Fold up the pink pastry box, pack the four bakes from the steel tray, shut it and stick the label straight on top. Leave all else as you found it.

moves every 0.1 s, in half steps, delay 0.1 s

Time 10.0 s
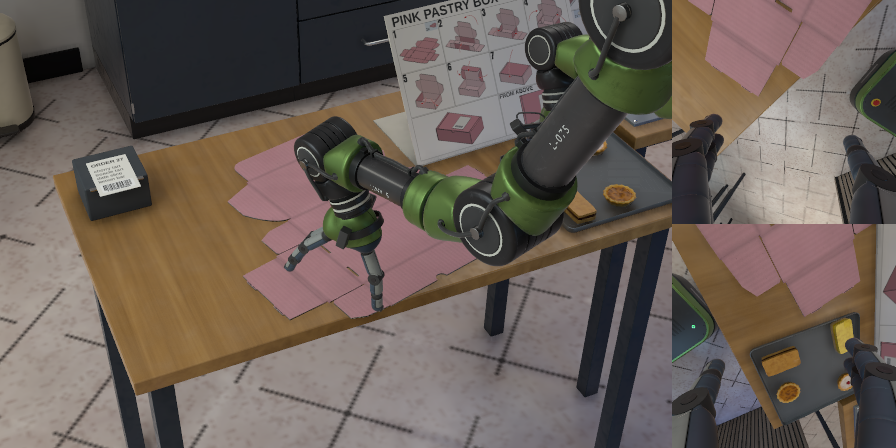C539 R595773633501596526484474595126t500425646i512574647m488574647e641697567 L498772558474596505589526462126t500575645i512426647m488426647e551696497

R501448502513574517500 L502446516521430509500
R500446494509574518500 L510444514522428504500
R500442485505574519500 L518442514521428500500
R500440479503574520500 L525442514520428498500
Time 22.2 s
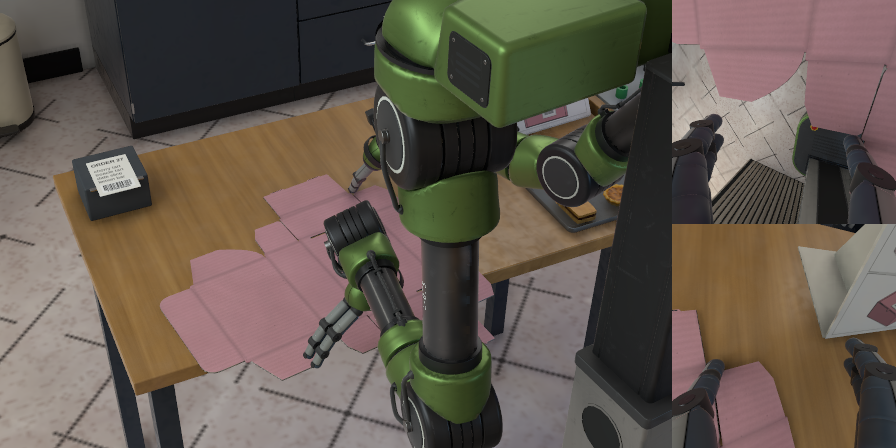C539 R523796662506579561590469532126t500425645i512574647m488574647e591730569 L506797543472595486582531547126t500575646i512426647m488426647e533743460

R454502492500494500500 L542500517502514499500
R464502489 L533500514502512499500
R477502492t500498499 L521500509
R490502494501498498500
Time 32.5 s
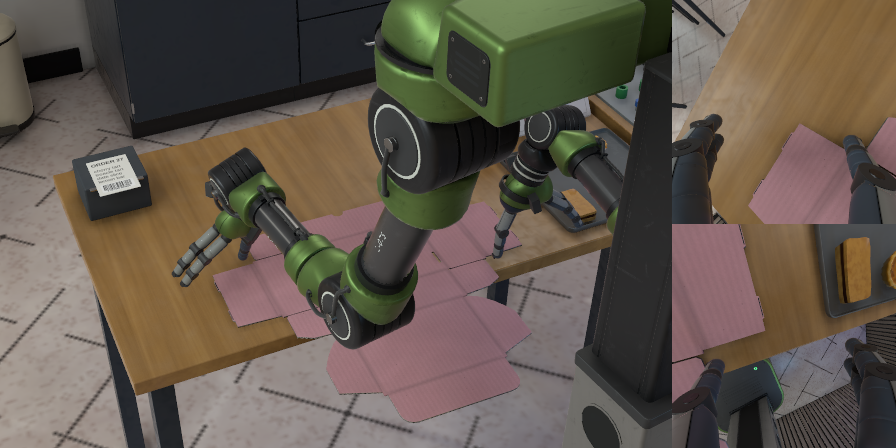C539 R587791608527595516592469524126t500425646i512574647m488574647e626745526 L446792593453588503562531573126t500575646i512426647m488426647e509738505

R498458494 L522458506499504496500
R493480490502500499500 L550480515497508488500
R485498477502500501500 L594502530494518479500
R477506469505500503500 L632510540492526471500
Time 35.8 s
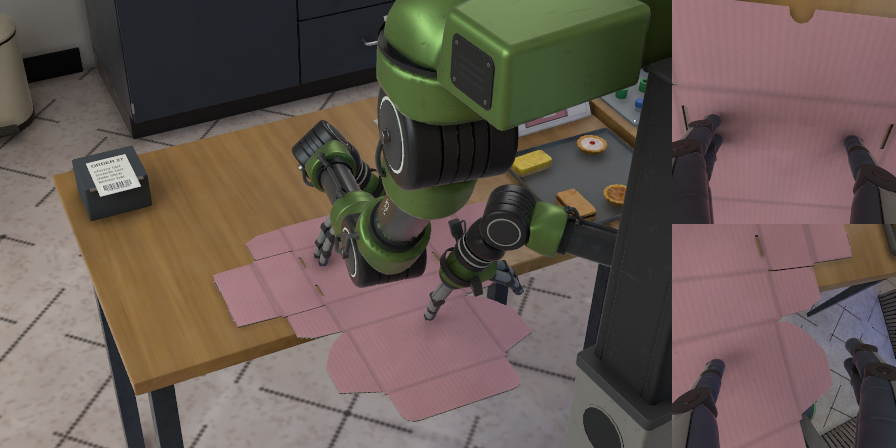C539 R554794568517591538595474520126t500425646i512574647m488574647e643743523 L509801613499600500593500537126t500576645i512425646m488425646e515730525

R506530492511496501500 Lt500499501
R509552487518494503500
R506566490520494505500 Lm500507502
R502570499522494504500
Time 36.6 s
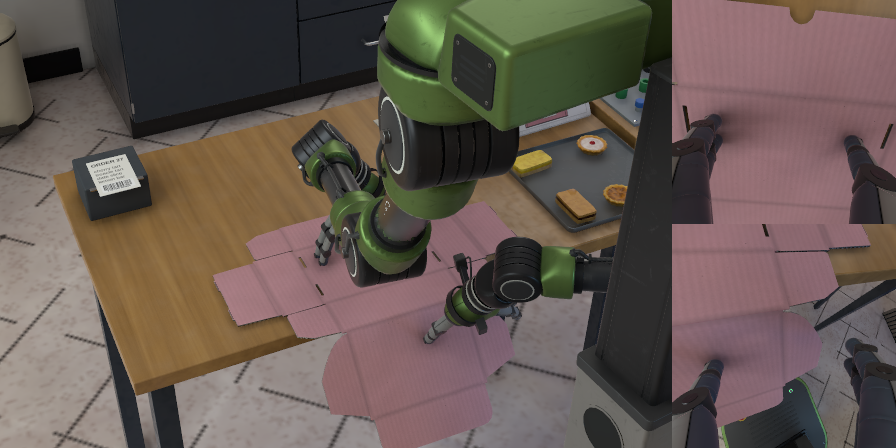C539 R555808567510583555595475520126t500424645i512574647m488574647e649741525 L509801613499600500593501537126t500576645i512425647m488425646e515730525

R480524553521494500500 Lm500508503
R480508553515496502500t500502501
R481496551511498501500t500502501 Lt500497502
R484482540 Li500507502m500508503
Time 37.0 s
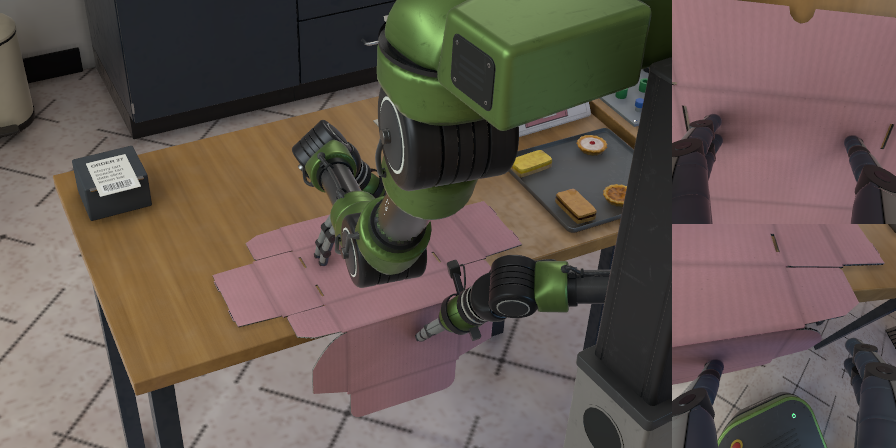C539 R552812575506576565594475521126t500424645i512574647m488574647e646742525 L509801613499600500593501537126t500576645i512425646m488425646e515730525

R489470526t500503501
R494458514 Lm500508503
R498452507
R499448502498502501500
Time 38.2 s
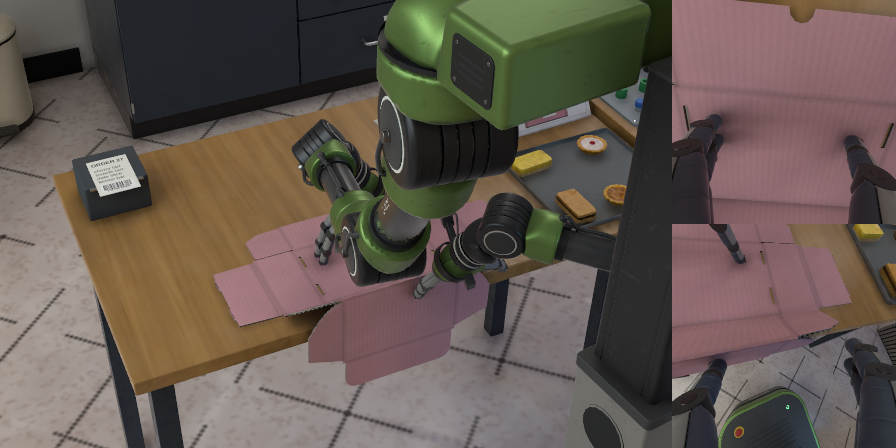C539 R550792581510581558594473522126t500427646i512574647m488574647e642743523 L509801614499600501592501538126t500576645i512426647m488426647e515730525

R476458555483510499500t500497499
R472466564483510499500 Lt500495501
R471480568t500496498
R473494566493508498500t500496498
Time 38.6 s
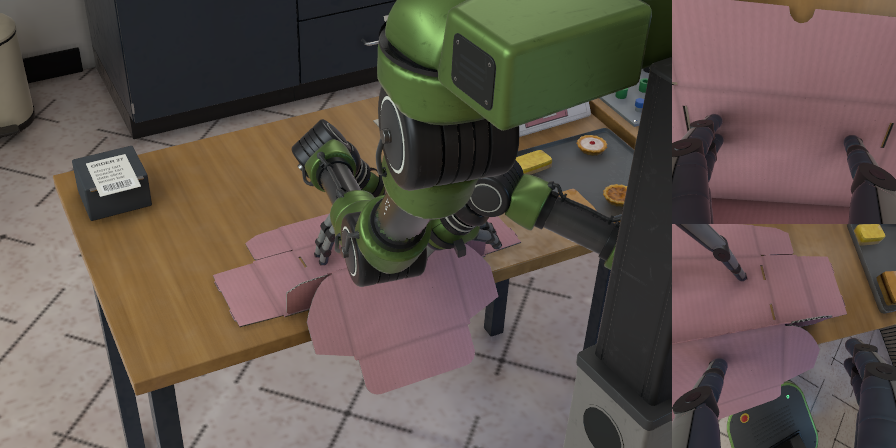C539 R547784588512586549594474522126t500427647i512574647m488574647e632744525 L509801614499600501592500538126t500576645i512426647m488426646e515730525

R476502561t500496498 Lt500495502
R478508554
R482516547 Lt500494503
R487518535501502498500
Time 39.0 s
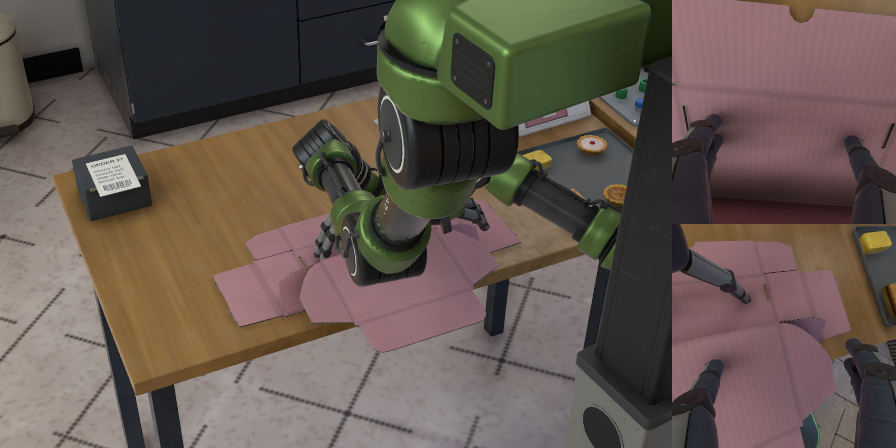C539 R543783598513588546595475521126t500423645i512574647m488574647e623745530 L509801614499600501592501538126t500576645i512426647m488426646e515730525

R492516523
R498510509t500502501
R502500499498502494500
R507484490496504493500t500504502 Lm500510504
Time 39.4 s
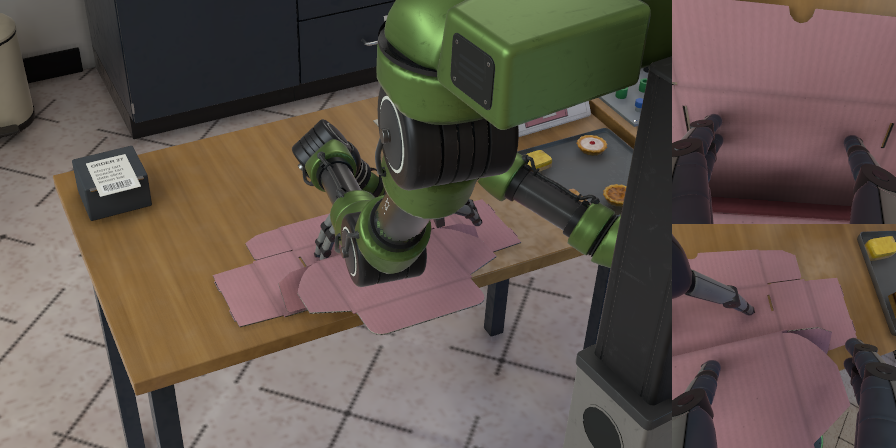C539 R541784602512588546595476521126t500421644i512574647m488574647e621745532 L509801614499600501592501538126t500576645i512426647m488426646e515730525

R512464476490506493500t500505502 L502526491
R513456463486504494500t500506503 L498514492
R504464455484502500500t500505502 L495488495m500510503
R485480448479498514500 L487468504499500498500t500493503
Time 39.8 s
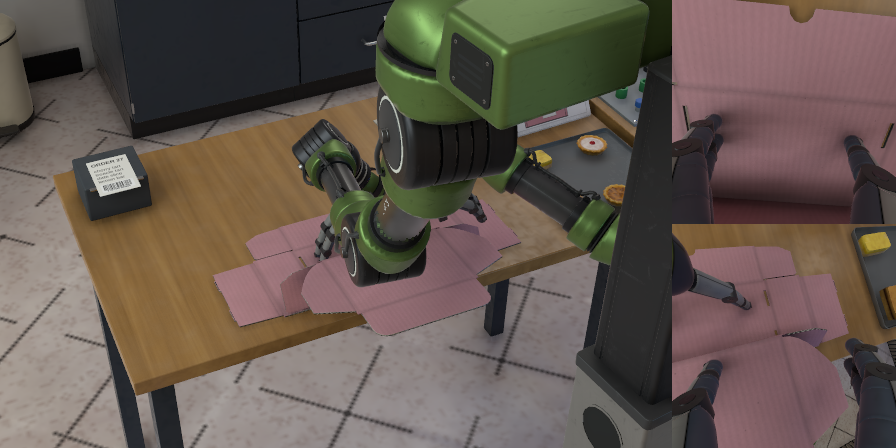C539 R543779598514590541595476520126t500424645i512574647m488574647e621745532 L509801614499600500592501538126t500576645i512426647m488426647e515730525

R463490434474494532500 L479458514500496500500
R447494423469490546500t500499500 L467456532502482506500t500500501i500498499m500498499
R442498419467486553500t500498499 L455466548504464513500t500504498i500495498m500493498
R447498430472488547500 L441474564504446522500t500505498m500492498
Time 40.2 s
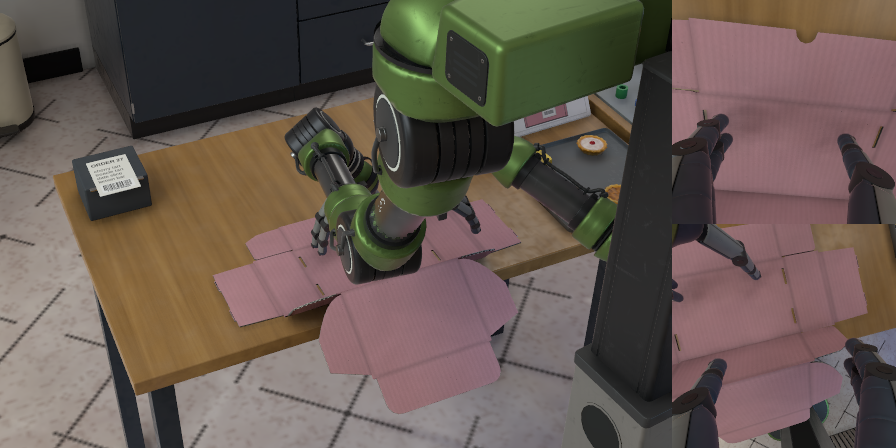C539 R537777588500596528596493525126t500427646i512574647m488574647e624745530 L506796616499600500591501541119t500570648i512432649m488434649e514729526

R462498453481492535500 L434482577506432527500i500496499m500494498
R478500475489496520500 L430486582507424531500t500502499
R491500490 L430488584507422531500
L433488581507426531500
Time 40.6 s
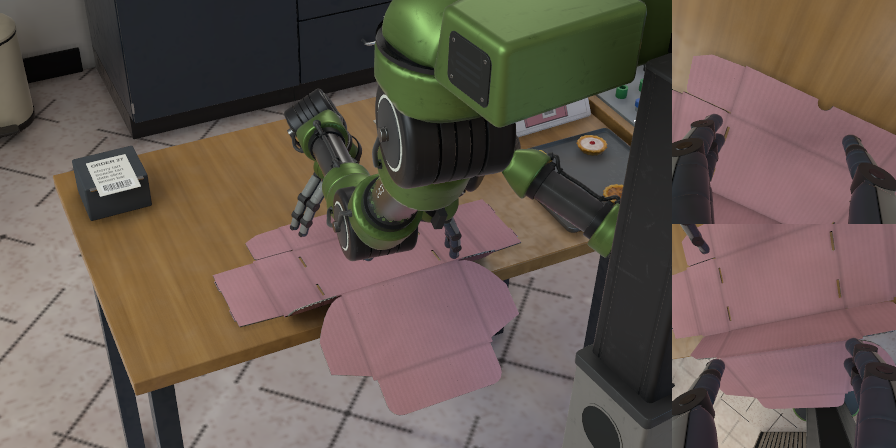C539 R529777579477596515594517530126t500425645i512574647m488574647e628745527 L495793628485599499570512571126t500574646i512426647m488427647e513724533

L441490573508434527500
L457492554506450523500
L477494529
hold
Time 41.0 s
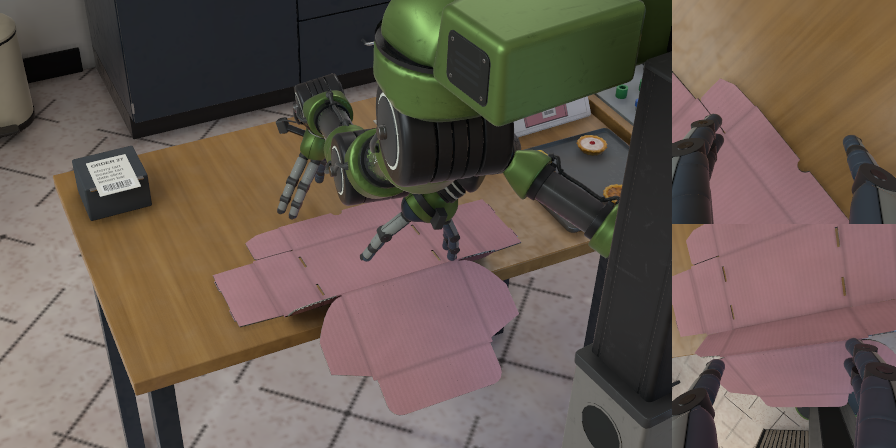C539 R529777578476596514593519530126t500425645i512574647m488574647e628745527 L484791641471595492534518592126t500575646i512426647m488426647e512710547

hold
L499496498
hold
hold
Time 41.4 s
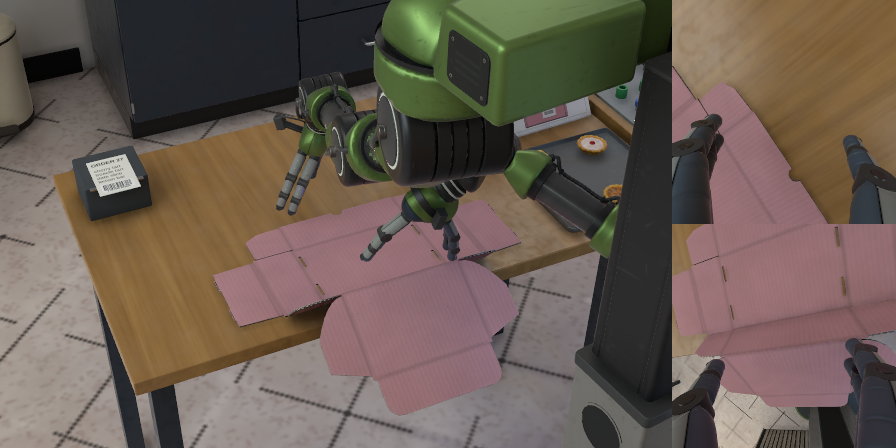C539 R529777578476596514593519530126t500425645i512574647m488574647e628745527 L483791642469595492529518594126t500575646i512426647m488426647e512707550

L501498498500498500500
L501498496
hold
L501498496
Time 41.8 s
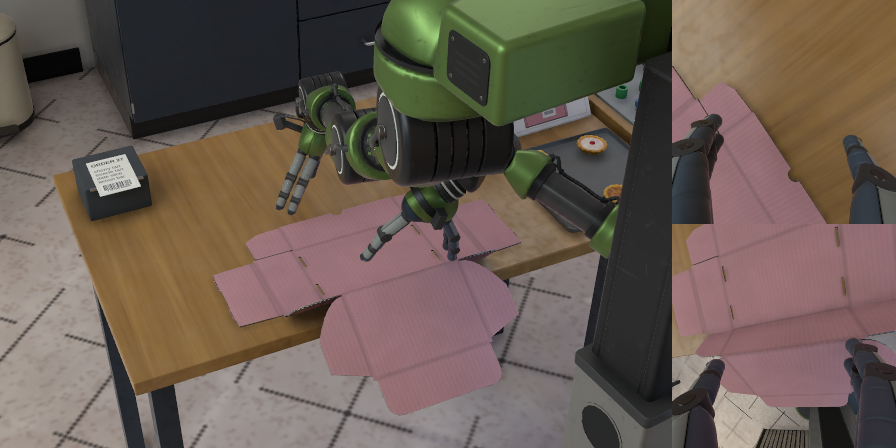C539 R529777578476596514593519530126t500425645i512574647m488574647e628745527 L482791643469595492529518594126t500575646i512426647m488426647e512706550

hold
hold
R501500496
R502500493
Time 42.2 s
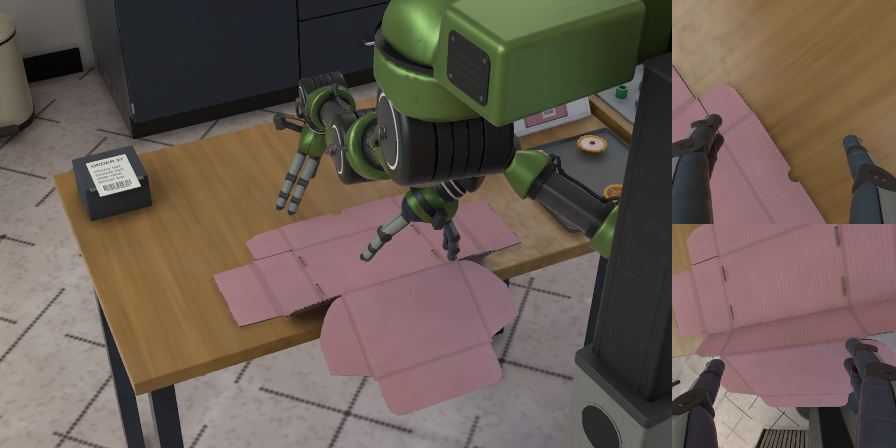C539 R529777578476596514593519530126t500425645i512574647m488574647e628745527 L482791642469595492529518594126t500575646i512426647m488426647e512706550

hold
hold
hold
Lt500499500i500498499m500498499
Lt500496500i500486493m500485493
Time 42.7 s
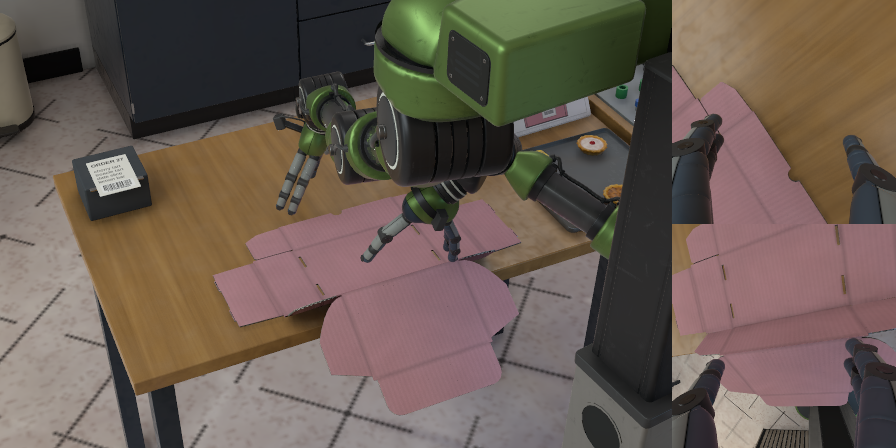C539 R529777578476596514593519530126t500425645i512574647m488574647e629745527 L482791642469595492529518594126t500575646i512426647m488426647e512706550

Lt500483504i500481490m500481490
Lt500470506i500481489m500481489
Lt500470505i500485489m500484489
Lt500470501i500489491m500489491
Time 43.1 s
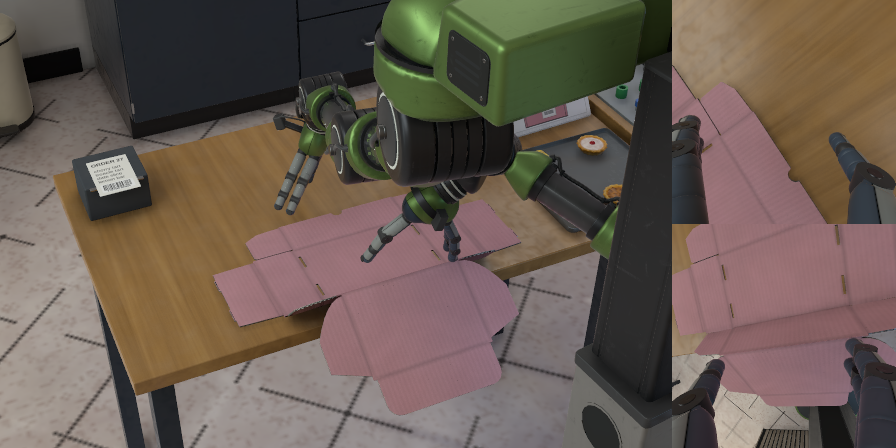C539 R529777578476596514593519530126t500425645i512574647m488574647e629745527 L482791642469595492529518594126t500554650i512407637m488407637e512706550

Lt500470498i500493494
Lt500471495
Lt500472493m500495496
Lt500473490
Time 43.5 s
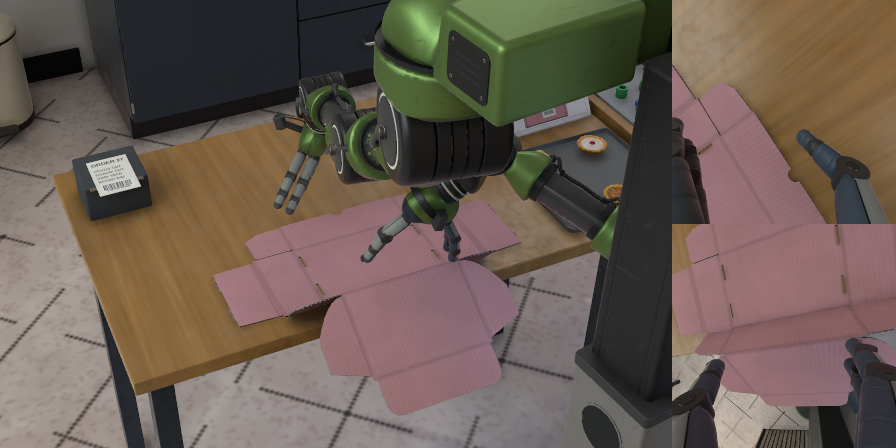C539 R529777578476596514593519530126t500425645i512574647m488574647e629745527 L482791642469595492529518594101t500518648i512399630m488402633e512706550

Lt500475487
Lt500478486m500497497
Lt500484487
hold
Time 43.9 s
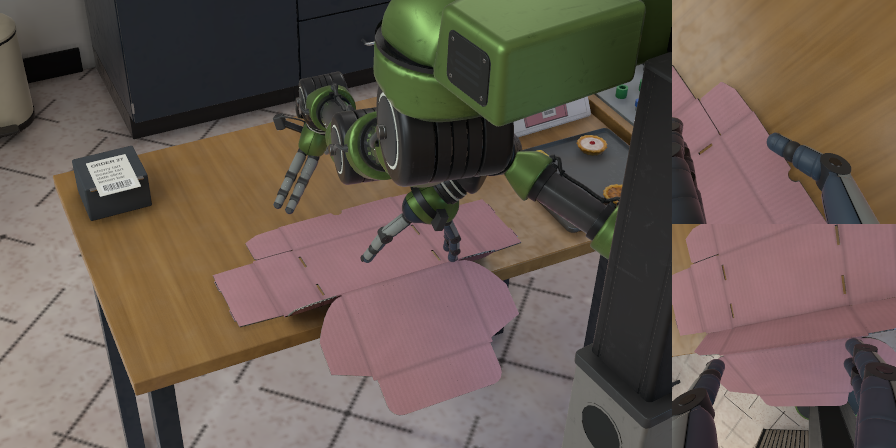C539 R529777578476596514593519530126t500425645i512574647m488574647e629745527 L482791642469595492529518594073t500489634i512398630m488398630e512706550

hold
Lm500497497
L501496496
L500496494
hold
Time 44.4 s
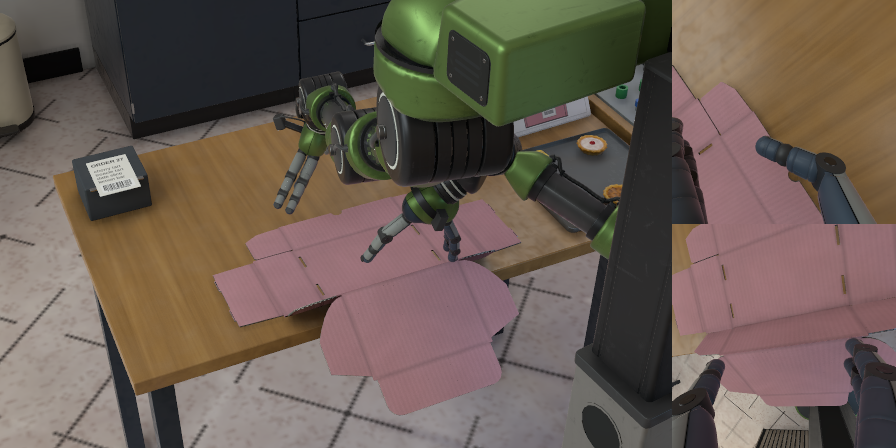C539 R529777578476596514593519530126t500425645i512574647m488574647e629745527 L482791642469595492529518594066t500483628i512398630m488400631e512706550

hold
hold
R497514503
R496532509500498500500 L499500496
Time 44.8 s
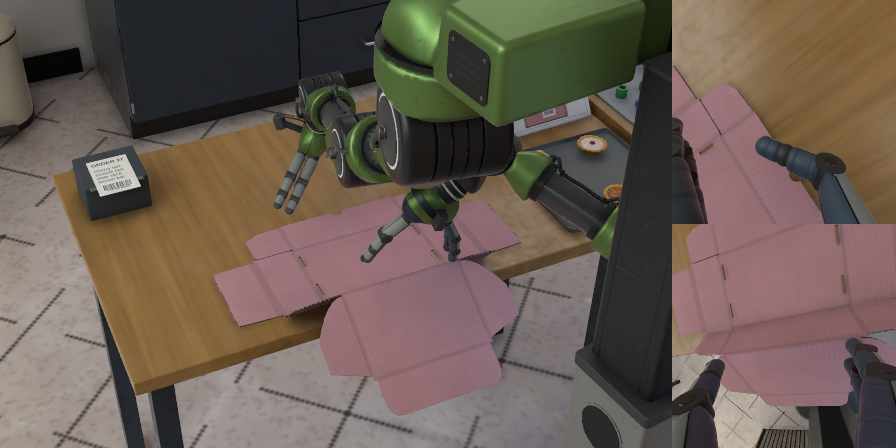C539 R529777578476596514593519530126t500425645i512574647m488574647e629745527 L482791642469595492529518594066t500483628i512398630m488400631e512707550

R495544512 L497500497
R497548511500498500500 L497500497500498500500
R499542502500498500500 L495500497
R503538495 L497500497
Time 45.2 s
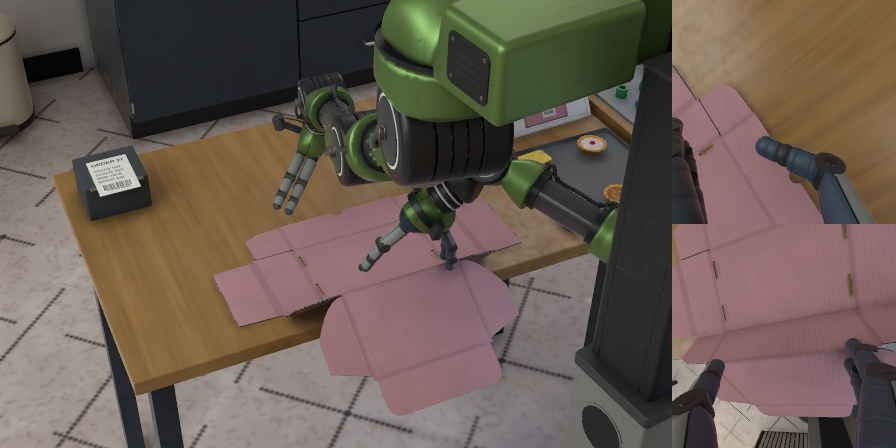C539 R528784580476596514593519531126t500425645i512574647m488574647e628745527 L482791642469595491528518594066t500483628i512398630m488400631e512707550

R504530486 L496500495
R507528481 L498502494502498499500
R507520481 L498506494
R506514484 L498510494
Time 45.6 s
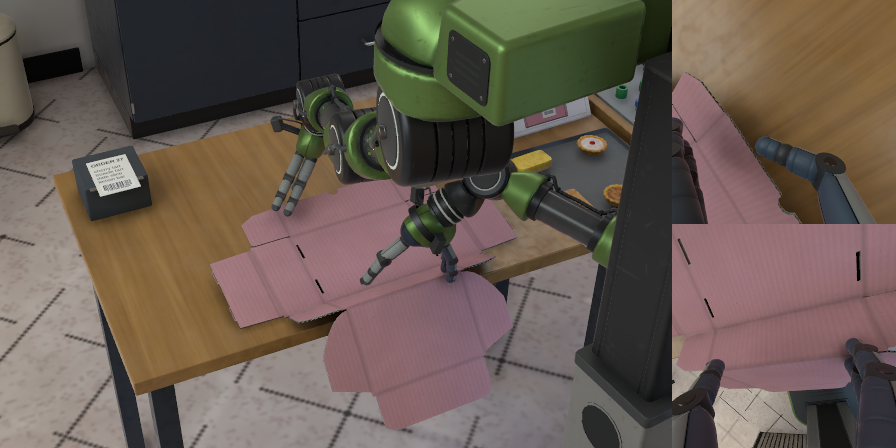C539 R529790578476596513593519532126t500425645i512574647m488574647e629745526 L481792642469595491527517595066t500483628i512398630m488400631e511706550

R504508491 L500512494
L502516491
L506516486
L510516476
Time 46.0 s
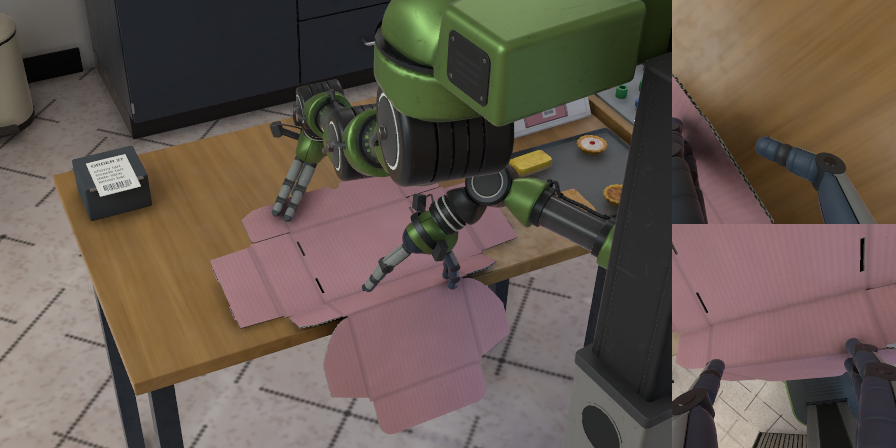C539 R530791576476596513593519532126t500425645i512574647m488574647e631744525 L481794641469595492527517595066t500483628i512398630m488400631e511705551

L518516460
L521516450
L519512451
R499496498 L514506463
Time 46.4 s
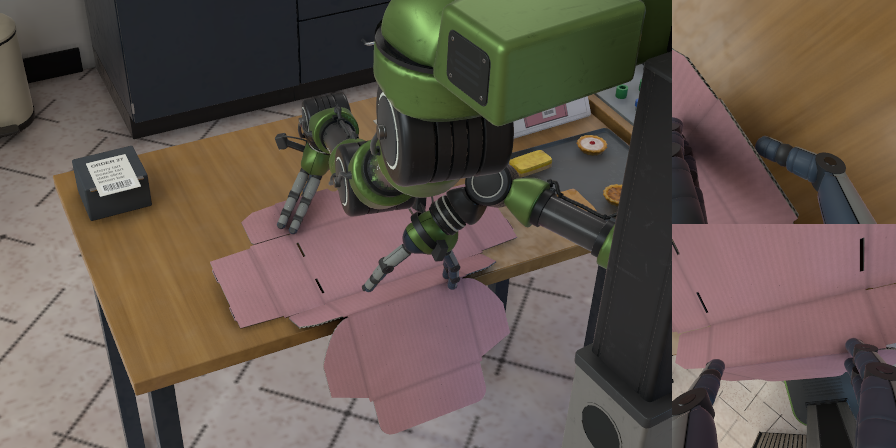C539 R530791576476596513593519532126t500425645i512574647m488574647e631744525 L484797635469595492527517595066t500483628i512398630m488399631e513715543

R498492501 L509502479
R497482505
R498470507
R496460509
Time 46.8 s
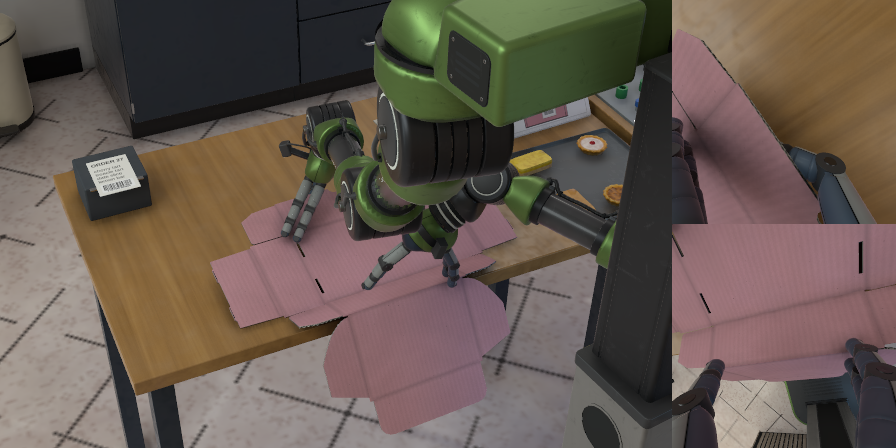C539 R529790577476596513593519532126t500425645i512574647m488574647e630745525 L485798632469595492527517595066t500483628i512398630m488399631e515721537

R496454509
R495450512
R495452512
R493458519499500498500
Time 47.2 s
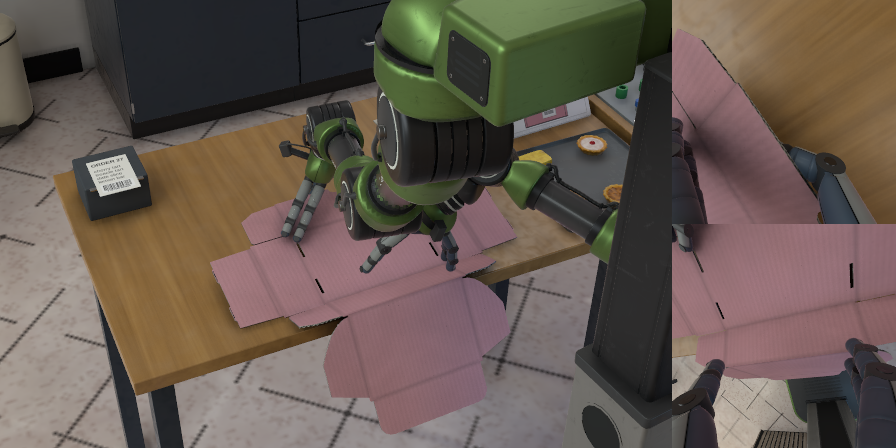C539 R529782579476596513593519532126t500425645i512574647m488574647e628745527 L485798632469595492527517595066t500483628i512398630m488399631e515721537

R486482547494494485500
R479510581486490473500
R474538607481486462500
R475554611480486460500
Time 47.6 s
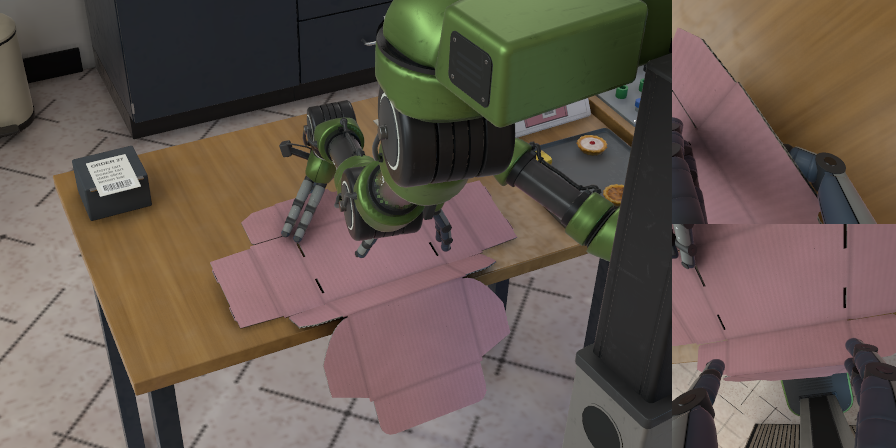C539 R526780588484598508593512534126t500425645i512574647m488574647e620745533 L485798632469595492527517595066t500483628i512398630m488399631e515721538

R480564585486490471500
R487570551
R495570520
R500564506
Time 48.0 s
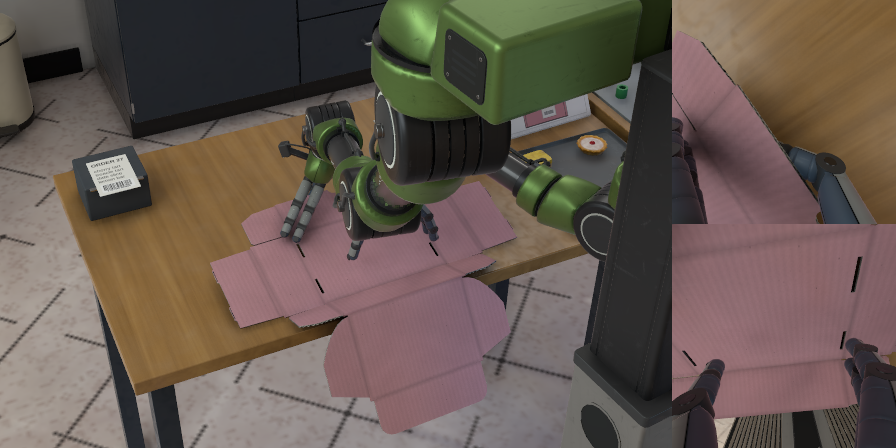C539 R523792602500600499592500539126t500425645i512574647m488574647e603740549 L485798632469595492527517595066t500483628i512398630m488399631e515721537

R500556500
R500548500
R500544500
R504544499 L500496500t500498498
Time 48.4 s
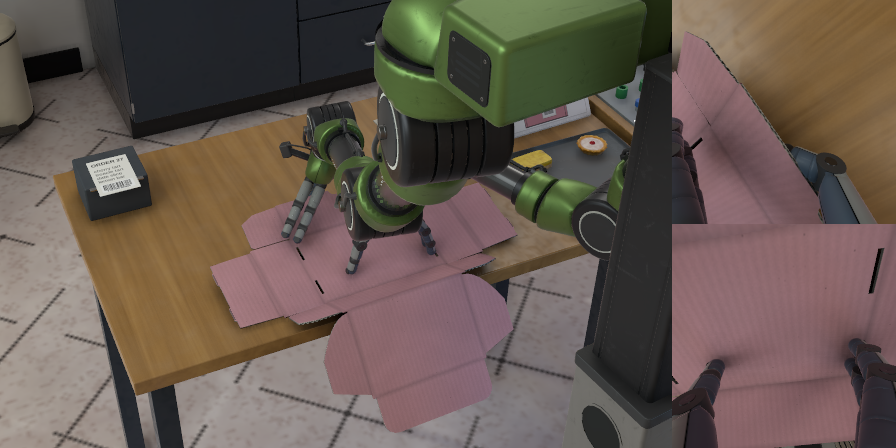C539 R522799602500600500592500539126t500425645i512576645m488574647e602740550 L485798631469595491527517595068t500484629i512398630m488399631e515721537

R506540498i500496502 L503490495499500498500t500496496
L508484485499500496500t500493492
Ri500495502 L513480471498500492500t500490488
Ri500495502 L518478460497498490500t500488485
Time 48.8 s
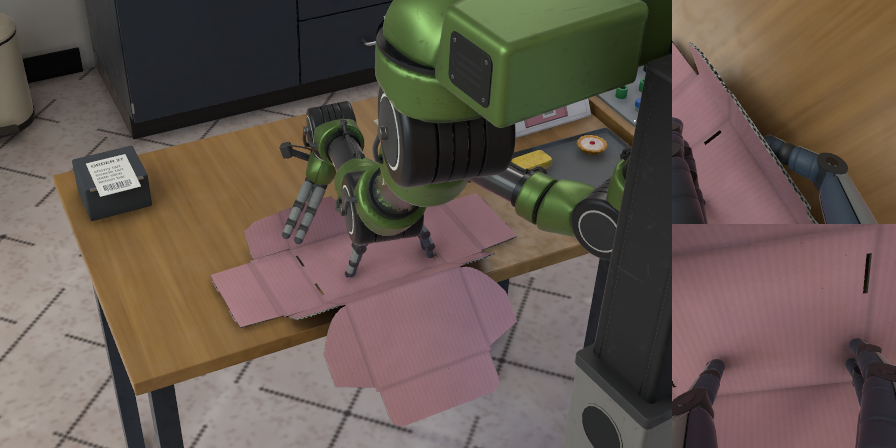C539 R522801603500600500592500539126t500425645i512577646m488575646e602739551 L486798630470595491527517595069t500485630i512398630m488399631e515722536

Ri500494502m500498501 L521480450494498487500t500488485
L524484445494496487500
Ri500494503 L524494444494498487500t500495496
Rt500500501i500494503 L524506444495498489500t500502506
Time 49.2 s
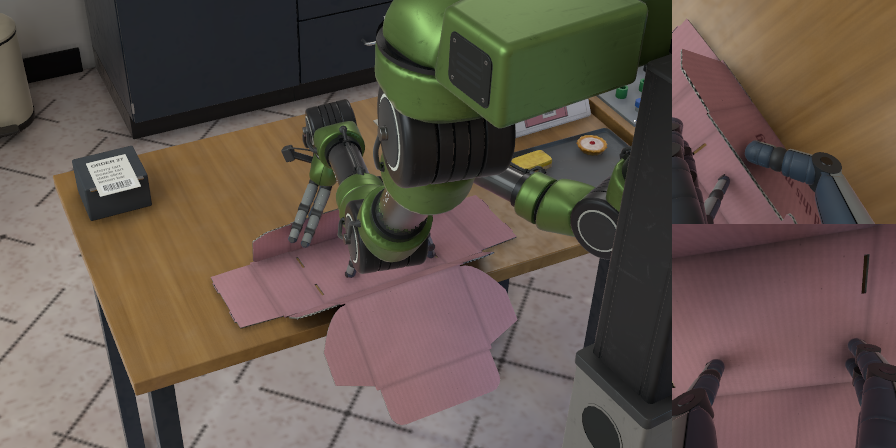C539 R522801603500600500592500539126t500425645i512576646m488575646e601739551 L490794622477597490527517595059t500475618i512398630m488399631e516728529

Ri500493503m500498502 L519514449t500510514
Rm500497502 L515518458496498495500t500515516
L509516473t500521517
Ri500493502 L503512489t500521514
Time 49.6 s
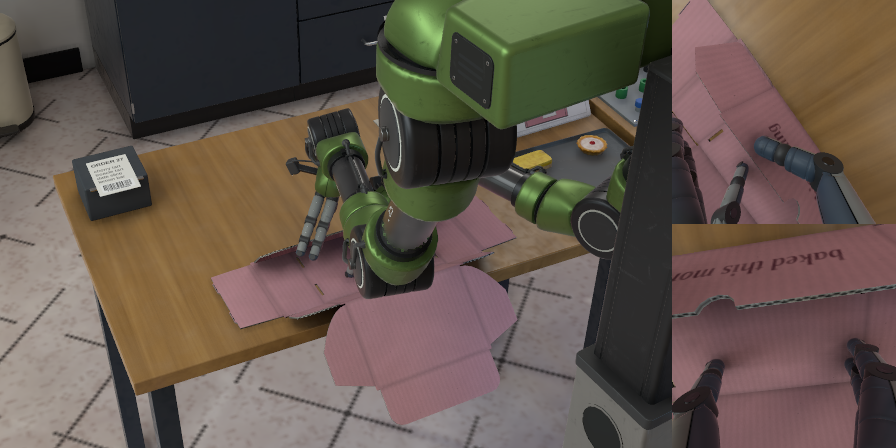C539 R522801603500600500592500539126t500425646i512575646m488574647e601739551 L493795614481597488527517595068t500484631i512398630m488399631e517733521

L496506507t500514507
L490502524t500508503
Ri500493503 L481496545t500505502
Rm500497501 L476494561t500506502
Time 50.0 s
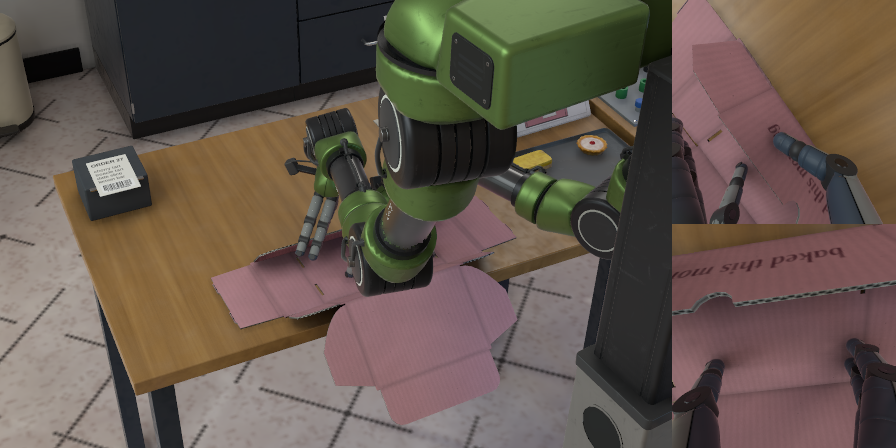C539 R522801603500600500592500539126t500425646i512574646m488574647e601739551 L492795616482598487527517595082t500498638i512398630m488399631e517732522

L470500571502502508500t500507503
L468504571504502515500t500508503
Rt500501500m500497501 L473498566505504519500t500506502
L478482556507504517500
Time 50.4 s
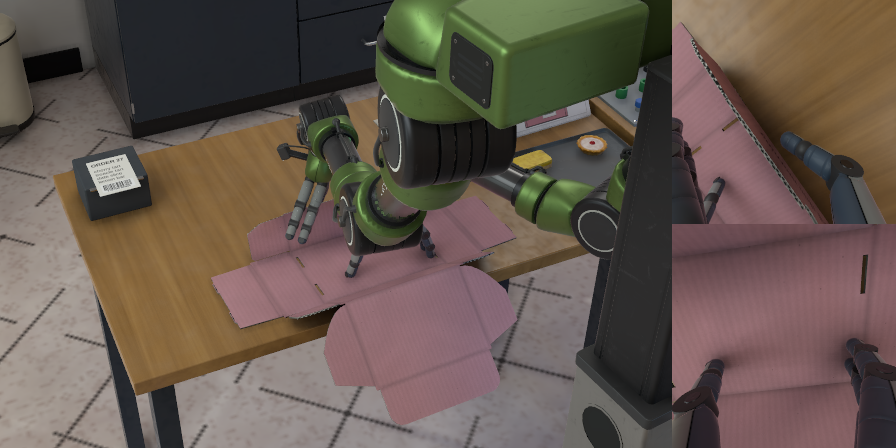C539 R522801603500600500592500539126t500424646i512574647m488574647e601739551 L487795628477597488527518595090t500506642i512398630m488399631e514724534

L483450542506504513500
Rt500501500m500497501 L486426531505502509500
Ri500492503 L491434519
hold
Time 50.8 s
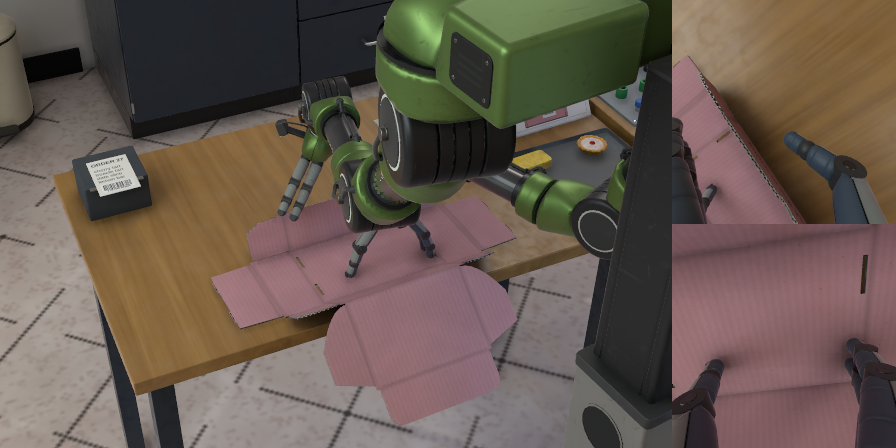C539 R522801603500600501592499539126t500424645i512574647m488574646e601739551 L484786635470595492527517595093t500509642i512398630m488399630e514719539

hold
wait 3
Rt500502501
Rm500496502 L499502502
L499504504
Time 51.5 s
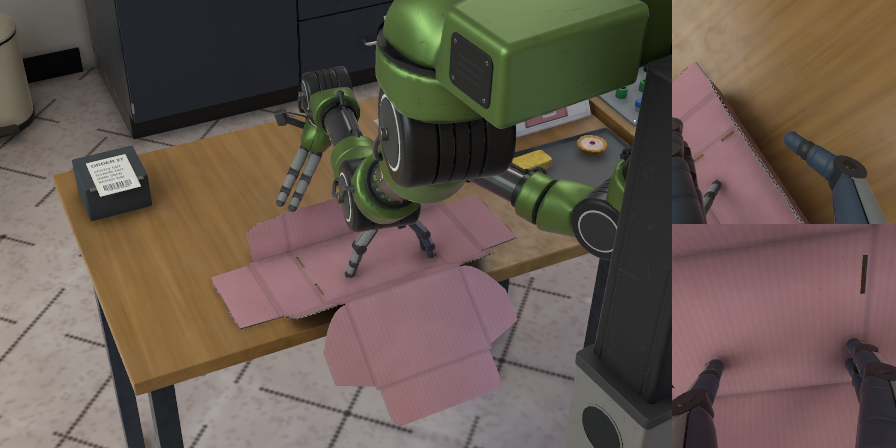C539 R522801603500600501592499539126t500424645i512574647m488574646e601740551 L484784635469595492527517595093t500509642i512398630m488399630e514719540

Ri500492502
hold
hold
Ri500492503 L473488487494512500500
L444478472485526498500
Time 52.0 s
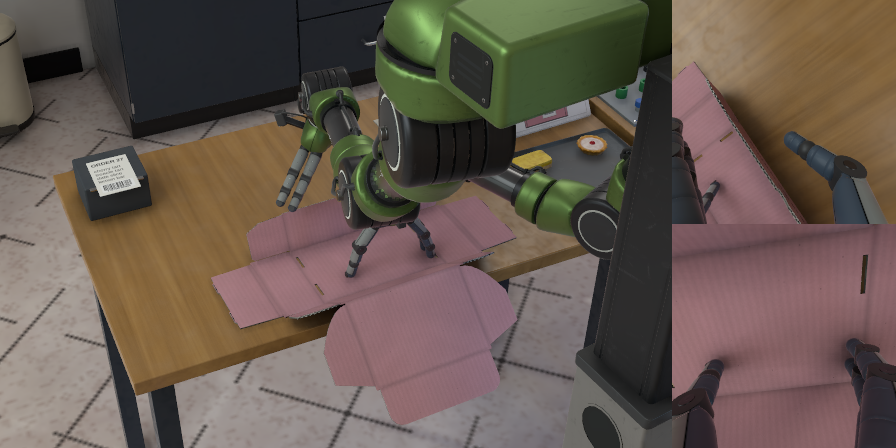C539 R522801603500600501592499539126t500424645i512574646m488574646e601739551 L484784636469595492527517595093t500509642i512398630m488399630e514718540

L415466455479540498500
Rt500503502i500492503 L400462447474548495500m500498498
L390456442472552495500
L386454441469554494500
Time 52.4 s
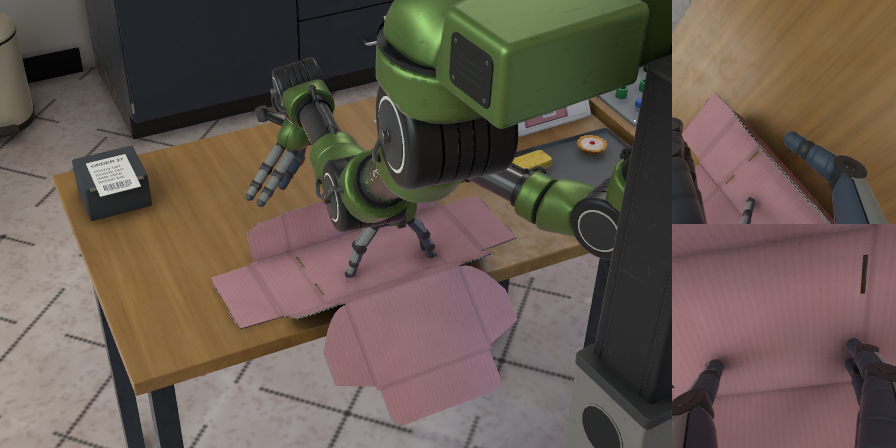C539 R522801603500600501592499539126t500424645i512574646m488574646e601739551 L472780630468594488545526585093t500509642i512398630m488399630e508717539

L390456442471554494500
L396458446471550494500
Rm500495502 L410464453476544494500
L427470460481534497500
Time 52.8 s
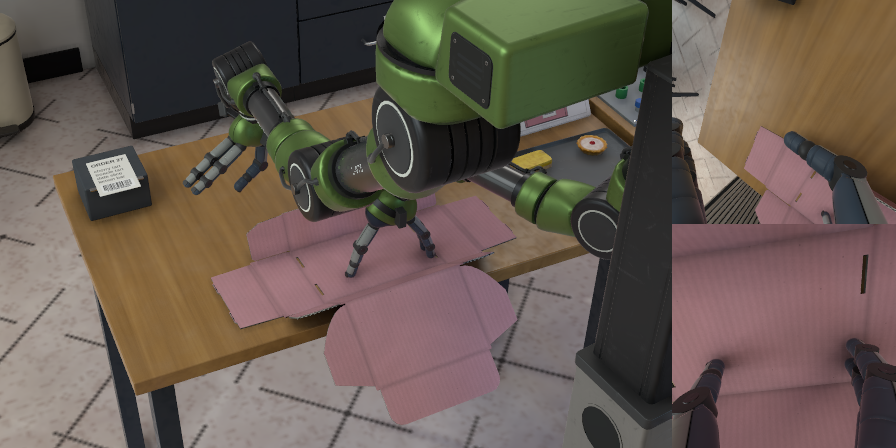C539 R522801603500600500592500539126t500425646i512574646m488575646e601739551 L453772619466593483570537561093t500509642i512398630m488399630e497712540

Ri500491504 L456482475487522497500
hold
L495498497
hold
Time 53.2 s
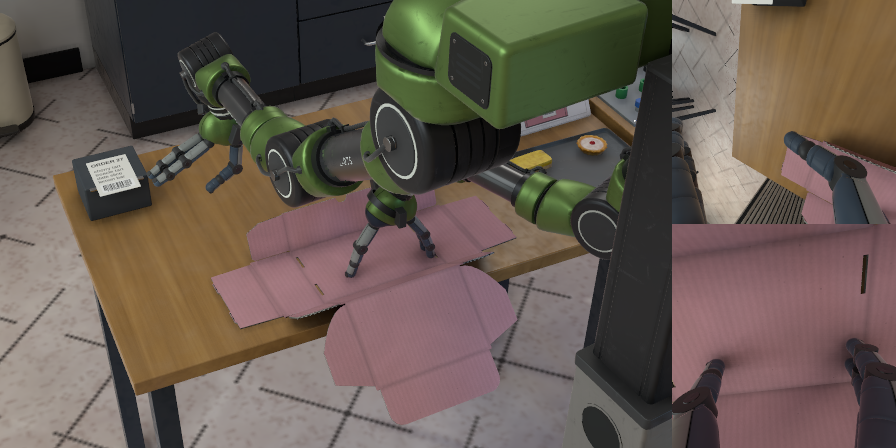C539 R522801603500600500592500539126t500425646i512574647m488574646e601740551 L444768614465592480579540546093t500509642i512398630m488399630e491707542

hold
Rt500503500 Lt500521504i500511508m500504503
Ri500491503 Lt500528507i500518513m500511509
Lt500528506i500517512m500509507
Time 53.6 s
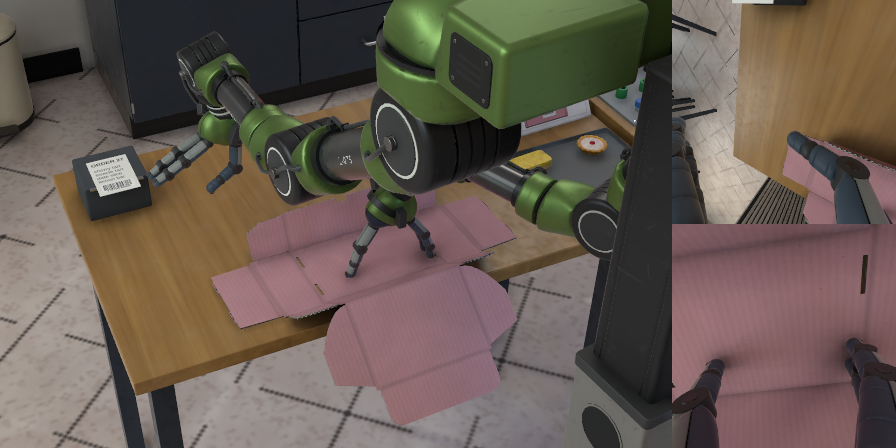C539 R522801603500600501592500539126t500425645i512574647m488574646e601740551 L443768614465592480579540546098t500518645i512403634m488402633e491707542

Rm500494502 Lt500529501i500519510m500512508
Rt500503502 Lt500529498i500519509m500519510
Lt500529496i500520508m500519510
Lt500528493i500520506m500520508
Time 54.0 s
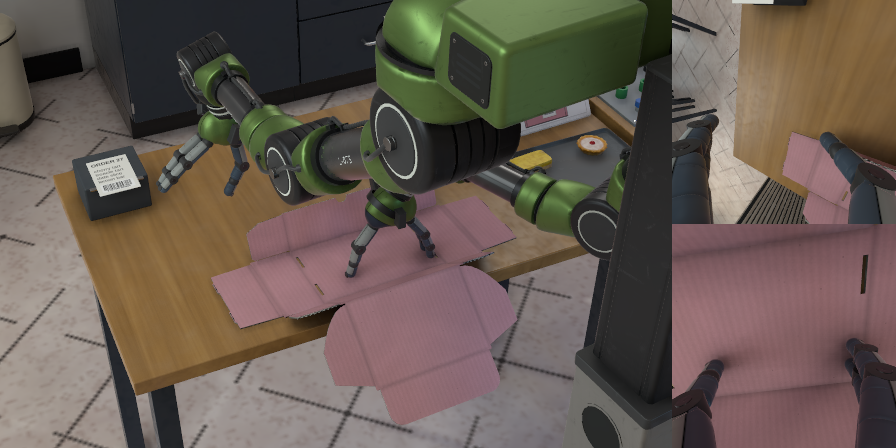C539 R522801603501600501592499539126t500425645i512574647m488574646e601740551 L443768614465592480579540546114t500554648i512426647m488419645e491707542

Lt500523493i500521505m500520507
Lt500518494i500521504m500521506
Rm500494503 Lt500512495i500521502m500521504
Lt500510496i500521501m500521503
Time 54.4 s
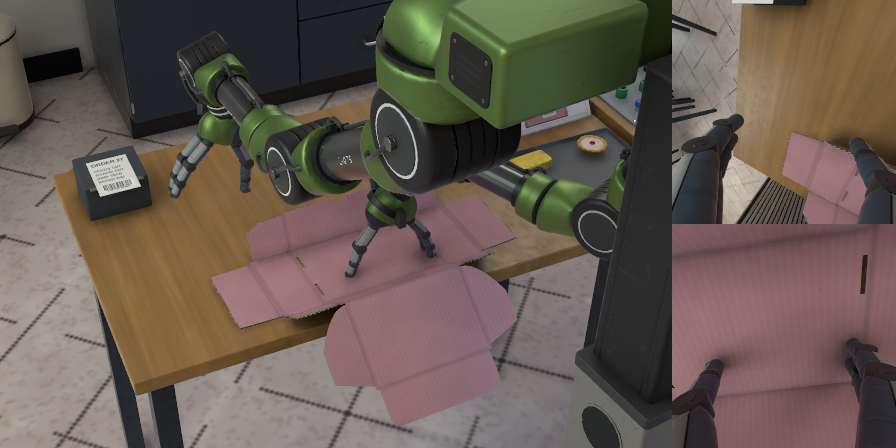C539 R522801603500600501592499539126t500425645i512574647m488574646e601740551 L443768614465592480579540546118t500582640i512450653m488443653e491707542

Ri500490503 Lt500510495i500521499m500521501
Lt500508496i500521498m500521500
Lt500492505i500497498m500497498
Rt500504502 Lt500502500i500513497m500503499
